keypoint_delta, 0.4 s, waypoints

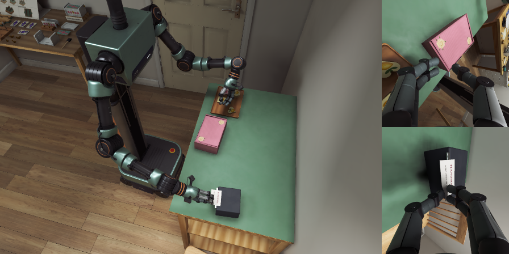R 57 1177 460, 82 56 -12, 56 -83 -9, 2, tips 0 -9 146, 12 10 147, -12 9 147. L 159 1102 1018, -35 76 -54, -68 -61 -41, 24, tips 0 21 145, 12 -20 147, -12 -20 147. Base. Camera 1261, -2 79 61, 100 3 0

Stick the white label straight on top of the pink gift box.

R528467496453544506455558506t500515492i500488495m500487495 L500500500497497498503503502t500500500i500500500m500499500 B500500500
